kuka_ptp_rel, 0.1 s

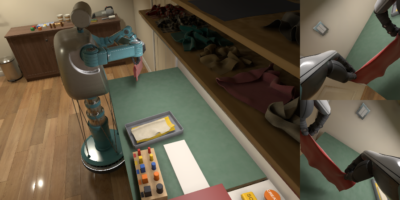R joints 89 -4 -97 97 54 -108 128, 419 46 224, 0 0 -100, 87 -50 0, 0, tips 13 38 125, 20 53 126, 5 52 126. L joints 44 34 -30 103 52 -81 -1, 525 192 223, 0 0 -100, -80 60 0, 0, tips 16 -37 125, 20 -52 126, 4 -52 125. Torso joints 366. Base. Camera -97 -1461 1033, 30 74 -60, 91 -42 -6

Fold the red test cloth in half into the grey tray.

; hold
